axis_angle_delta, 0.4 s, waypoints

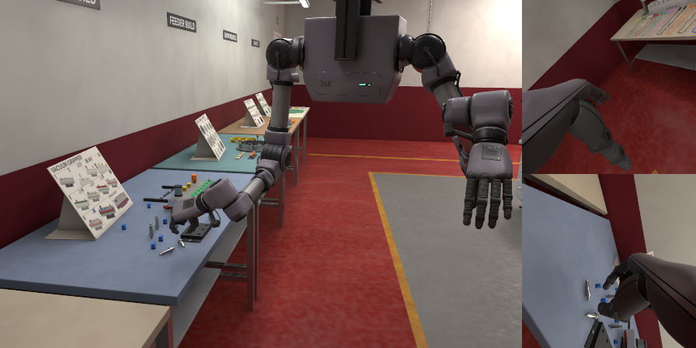R 343 -438 101, -44 -39 -81, 51 -85 13, 12, tips 15 27 125, 22 66 125, 5 44 74, -11 40 66, -27 37 60. L 498 375 336, 0 0 -100, -100 0 0, 96, tips 15 12 123, 26 -105 124, 5 -106 125, -16 -106 122, -40 -102 103. Base. Camera 1429 336 615, -88 -41 -24, -42 91 1

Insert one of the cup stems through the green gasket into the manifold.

right position: -7.0 -4.8 -7.0; rotation: -0.68 0.61 0.41 21.7; gripper: 1.2; thumb: 0.0 -0.1 0.0; index: 0.0 0.0 0.0; middle: 0.0 -0.1 0.0; ring: 0.0 0.0 0.0; little: 0.0 -0.1 0.0
left index: 0.0 0.0 0.0; middle: 0.0 0.0 0.0
